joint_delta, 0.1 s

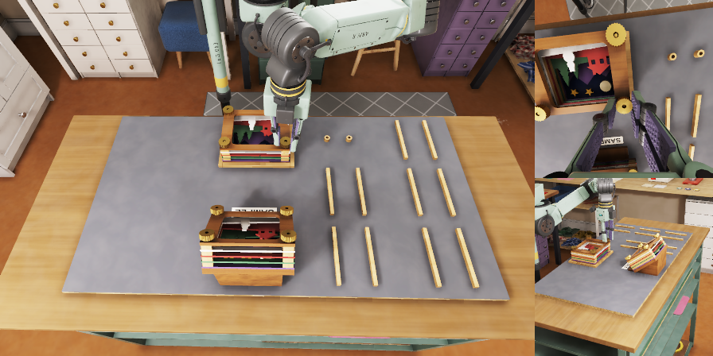R joints -61 106 63 123 61 102 130, 569 -34 958, 0 0 -100, 35 94 0, 23. Torso joints 577. Base. Camera 997 -160 1508, -52 10 -85, 22 98 -2

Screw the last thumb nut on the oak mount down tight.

R510481491501510519764491 B500500500
